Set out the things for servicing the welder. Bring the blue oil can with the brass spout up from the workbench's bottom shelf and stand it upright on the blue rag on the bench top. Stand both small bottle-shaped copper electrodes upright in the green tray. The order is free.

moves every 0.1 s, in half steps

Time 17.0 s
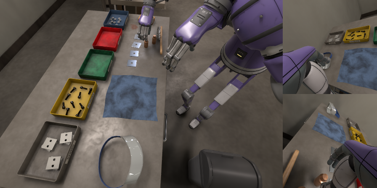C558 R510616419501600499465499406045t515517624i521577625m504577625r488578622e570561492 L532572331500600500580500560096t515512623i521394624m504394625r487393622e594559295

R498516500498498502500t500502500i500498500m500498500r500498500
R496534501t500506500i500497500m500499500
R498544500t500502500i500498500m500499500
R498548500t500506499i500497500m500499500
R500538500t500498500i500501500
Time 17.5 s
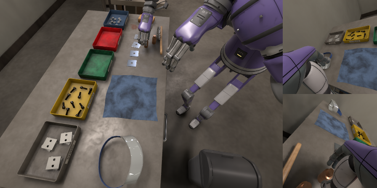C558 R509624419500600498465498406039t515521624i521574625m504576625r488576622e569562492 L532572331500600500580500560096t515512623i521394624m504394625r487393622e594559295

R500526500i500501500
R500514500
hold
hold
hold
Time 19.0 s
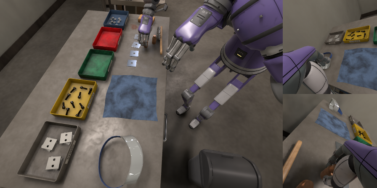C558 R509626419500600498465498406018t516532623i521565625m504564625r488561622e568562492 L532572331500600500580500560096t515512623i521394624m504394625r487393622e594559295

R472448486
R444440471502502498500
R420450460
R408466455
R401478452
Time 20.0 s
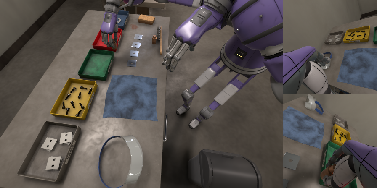C558 R466612398502600499464499407017t515532624i521565625m503564624r488560622e531579462 L532572331500600500580500560096t515512623i521394624m504394625r487393622e594559295

R406520455
R413530458
R436534469
R464536483
R485526495
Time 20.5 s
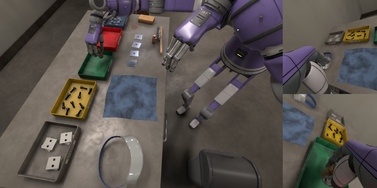C558 R447621388501600499464499407017t515532624i521565625m503564624r488560622e521581437 L532572331500600500580500560096t515512623i521394624m504394625r487393622e594559295

R492514500
hold
hold
hold
hold
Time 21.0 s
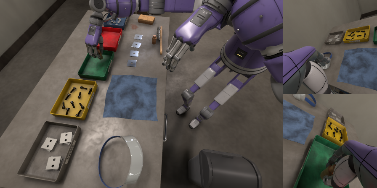C558 R446622388500600499464499407017t515532624i521565625m503564624r488560622e520582436 L532572331500600500580500560096t515512623i521394624m504394625r487393622e594559295

hold
R500498502
hold
hold
R500500500
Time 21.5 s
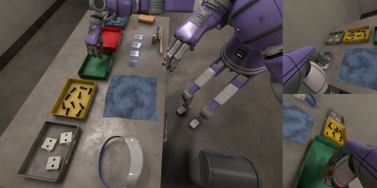C558 R446622388500600499464499407017t515532624i521565625m503564624r488560622e521581436 L532572331500600500580500560096t515512623i521394624m504394625r487393622e594559295

hold
R500502500
R500514500
R500526500
R500526500
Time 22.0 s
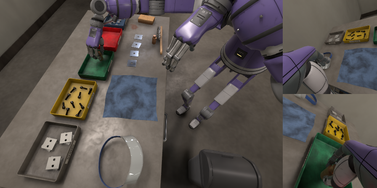C558 R446625388500600499464499407017t515532624i521565625m503564624r488560622e521583436 L532572331500600500580500560096t515512623i521394624m504394625r487393622e594559295

R500518500t500510497i499492498m501496499
R500508500t500503499i500497499m500499499
Rt500499500i500501500m500501500r500501500
Rt500499500m500502500r500502500
Rt500499500i500502500m500502500r500503500
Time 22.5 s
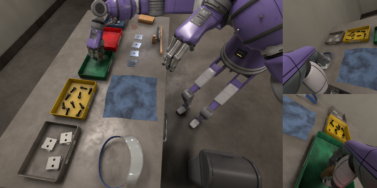C558 R446627388500600499464499407021t515530624i521566625m504565624r488561622e521584436 L532572331500600500580500560096t515512623i521394624m504394625r487393622e594559295

Rt500498500i500503500m500503500r500503500
Rt500494500i500506500m500506500r500507500
Rt500490500i500508500m500508500r500511500
Ri500506500m500507501r500511500
hold
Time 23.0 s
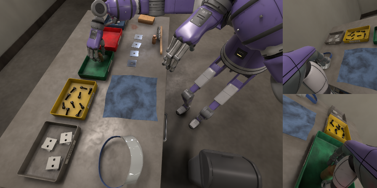C558 R446627388500600499464499407039t515520624i521575625m504574625r488574622e521584436 L532572331500600500580500560096t515512623i521394624m504394625r487393622e594559295

hold
hold
hold
hold
hold
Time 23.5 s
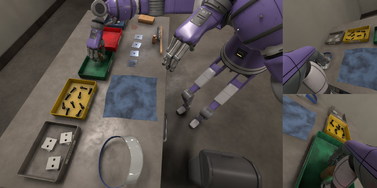C558 R446627388500600499464499407041t515519624i521575625m504575625r488575622e521584436 L532572331500600500580500560096t515512623i521394624m504394625r487393622e594559295

hold
R500500498
hold
hold
hold
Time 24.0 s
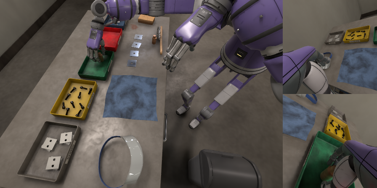C558 R446627388500600499464499407041t515519624i521575625m504575625r488575622e521584436 L532572331500600500580500560096t515512623i521394624m504394625r487393622e594559295

R500478500t500497501i500502500m500502500r500502500
R502452500
R514432507500496500500
R530424516500492500500e507470539
R556442529500488500500
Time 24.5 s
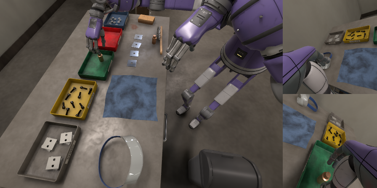C558 R450612390500600499467499405046t515516625i521577625m503577625r488577622e521579440 L532572331500600500580500560096t515512623i521394624m504394625r487393622e594559295

R581466542500482498500
R595484549500478498500
R595490551500478498500
R595494549500478498500
R595496549500478498500
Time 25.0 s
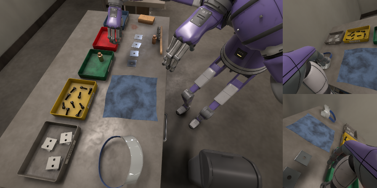C558 R475608403499600499486499401046t515516625i521577625m504577625r488577622e533578465 L532572331500600500580500560096t515512623i521394624m504394625r487393622e594559295

R595498551500478498500
R595500551500478498500
R595502549499478496500
R595504549499478496500e571464554
R595508549500476498500e574466547
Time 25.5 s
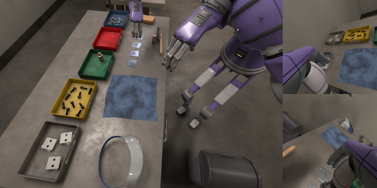C558 R498608416500600499504499400046t515516625i521577625m504577625r488577622e552569484 L532572331500600500580500560096t515512623i521394624m504394625r487393622e594559295

R593510549500478498500e577470542
R590516548500480498500e575474535
R583522543500480498500
R560528532500484498500
R533528519500492498500
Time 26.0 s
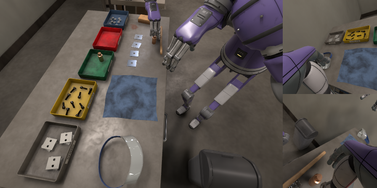C558 R521614428500600499523499403046t515516625i521577625m503577625r488577622e571562492 L532572331500600500580500560096t515512623i521394624m504394625r487393622e594559295

R514518509
R505506503
hold
hold
R498518500502498500500t500502500i500498500m501498500r500498500
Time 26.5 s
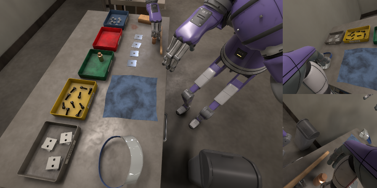C558 R522616429500600499523499403046t515516625i521577625m504577625r488577622e573562493 L532572331500600500580500560096t515512623i521394624m504394625r487393622e594559295

R498536498t500506499
R500546498t500502500
R500548500
R500538502
R500528500
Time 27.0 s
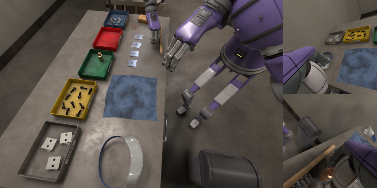C558 R522627428501600500524500403042t515518625i521575625m504575625r488575622e570562492 L532572331500600500580500560096t515512623i521394624m504394625r487393622e594559295

R500514500
hold
hold
hold
Rt500506500i500495500m500494500r500494500
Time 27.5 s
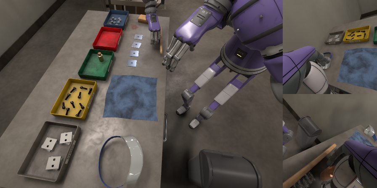C558 R522628428501600500524500403041t515519625i521575625m504575625r488575622e570562492 L532572331500600500580500560096t515512623i521394624m504394625r487393622e594559295

Rt500512500i500489500m500489500r500488500
Rt500512500i500488500m500488500r500489500
Rt500505499i500497500m500498500r500495500
Rt501511497i500495499m500497499r500497500
Rt501515495i499492497m500496498r500496500
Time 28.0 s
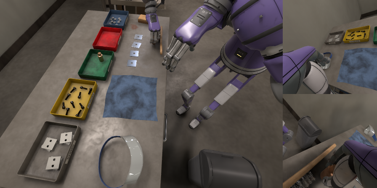C558 R522628428501600500524500403019t515531624i521566625m504565625r488563622e570562492 L532572331500600500580500560096t515512623i521394624m504394625r487393622e594559295

R497488497500502500500
R490466492i499491497
R471450480500506502500
R444446461500514502500t502513496i500490497
R425452447500518500500m500495498
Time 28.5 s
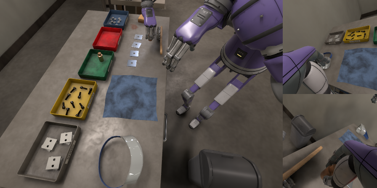C558 R515618424500600500518500402018t515532624i521565625m504564625r488560622e565563491 L532572331500600500580500560096t515512623i521394624m504394625r487393622e594559295

R415468441500520500500t502514496
R412478437500522500500
R410484434498522500500
R408490434498522502500
R408494436500522502500
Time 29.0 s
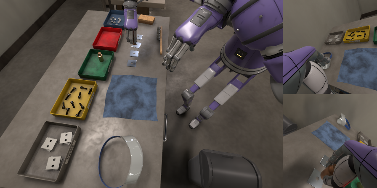C558 R489612405501600500497500400017t515532624i522565625m504564625r488560622e544573478 L532572331500600500580500560096t515512623i521394624m504394625r487393622e594559295

R406496435500522502500e431532427
R408500434500522502500e438520424
R408502436501522504500e443516418
R408504436501522504500
R408506436500522502500
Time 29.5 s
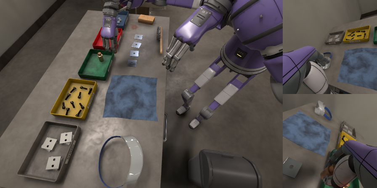C558 R464613388501600499476500403017t515532624i522565625m504564625r488560622e527580455 L532572331500600500580500560096t515512623i521394624m504394625r487393622e594559295

R408512436500522502500
R413518439501520504500
R421526448501518504500
R438532460501514504500
R464534477503508503500
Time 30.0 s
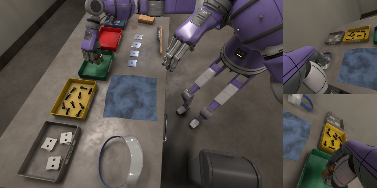C558 R445619374501600499461500408017t515532624i522565625m504564625r488560622e519579426 L532572331500600500580500560096t515512623i521394624m504394625r487393622e594559295

R481526490
R492512500501502504500
R498502500
hold
hold
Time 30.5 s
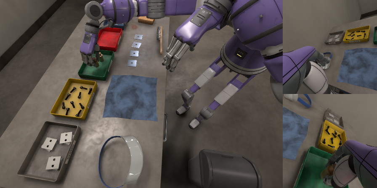C558 R444621373500600500460500408017t515532624i522565625m504564625r488560622e519580422 L532572331500600500580500560096t515512623i521394624m504394625r487393622e594559295

R498516500
R498528500
R500528500
R500518500t501510497i499492498m500497499
Rt500503499i500497499m500499499
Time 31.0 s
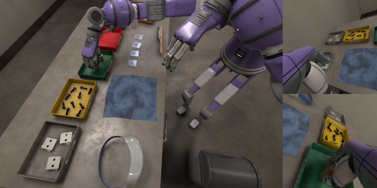C558 R443627373500600500460500408018t515532624i521565625m504564625r488560622e519582422 L532572331500600500580500560096t515512623i521394624m504394625r487393622e594559295

R500502500t500499500i500501500m500501500r500501500
Rt500499500i500501500m500501500r500502500
Rt500499500i500502500m500502500r500503500
Rt500498500i500502500m500503500r500503500
Rt500493500i500506500m500506500r500507500
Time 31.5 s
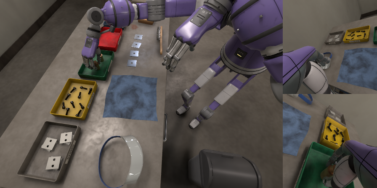C558 R443627373500600500460500408024t515529624i522568625m504567625r488563622e519582422 L532572331500600500580500560096t515512623i521394624m504394625r487393622e594559295

Rt500490500i500508500m500508500r500511500
Ri500506500r500511500
Rt500495500
hold
hold
